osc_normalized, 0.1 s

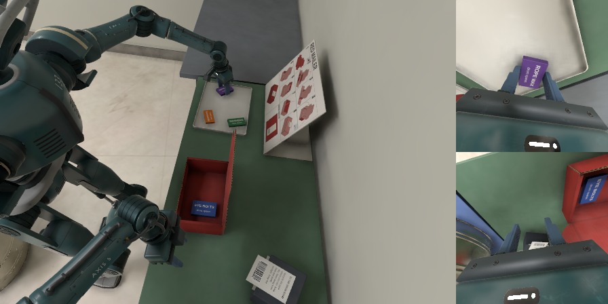R 465 -226 146, 34 -1 -94, -2 100 -1, 50. L 501 560 21, 16 13 -98, -65 76 0, 46. Base. Camera 549 -448 867, 1 61 -79, 99 10 8

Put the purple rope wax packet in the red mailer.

[0.000, 0.000, 0.000, 0.000, 0.000, 0.000, 0.09, 0.000, 0.000, 0.000, 0.000, 0.000, 0.000, 0.34, 0.000, 0.000, 0.000]
